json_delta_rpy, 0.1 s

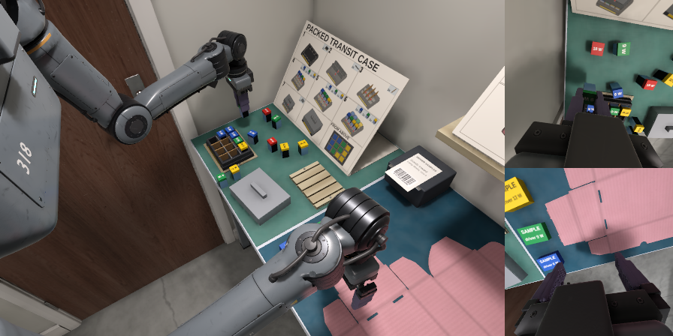R 415 -168 134, 0 0 -100, 0 -100 0, 94. L 443 463 102, 0 1 -100, 7 -100 -1, 23. Base. Camera 239 -351 739, 15 64 -75, 92 -37 -13

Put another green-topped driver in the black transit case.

{"left": {"position": {"x": -16.4, "y": -16.8, "z": 0.0}, "rotation": {"roll": 0.0, "pitch": 0.2, "yaw": 0.4}, "grip": 0.18}}
